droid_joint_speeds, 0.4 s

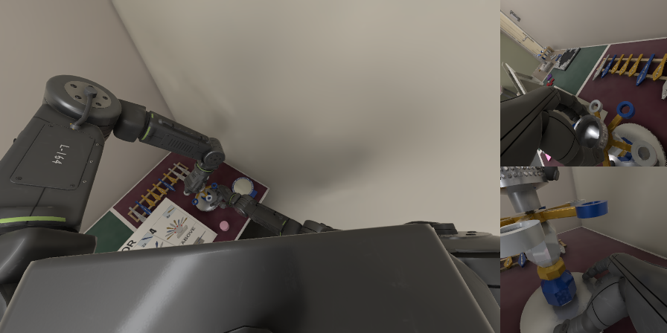R joints 10 0 -54 56 13 -3 59, 389 148 26, -5 77 -64, 100 7 0, 48, tips 18 -2 105, 16 81 106, 6 38 53, -8 36 47, -18 35 43. L joints 90 16 -139 96 96 -77 -165, 384 176 170, 0 -1 -100, 48 -88 0, 39, tips 13 -11 105, 20 -63 106, 5 -62 105, -8 -34 50, -18 -34 45. Torso joints 909. Base. Head -5 61. Camera 117 -6 781, 48 -4 -87, -9 -100 0

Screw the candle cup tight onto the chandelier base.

[0.00, 0.00, 0.00, 0.00, 0.00, 0.00, 0.00, 0.58, 0.000, 0.000, 0.000, 0.000, 0.000, 0.000, 0.000, 0.000, 0.000, 0.000, 0.000, 0.000, 0.000, 0.000, 0.000, 0.01, -0.02, -0.02, 0.04, -0.07, 0.00, -0.01, 0.71, 0.000, 0.000, 0.000, 0.000, 0.000, 0.000, 0.000, 0.000, 0.000, 0.000, -0.002, -0.008, -0.001, -0.003, -0.006, 0.000, 0.000, 0.000, 0.000, 0.00, 0.00]
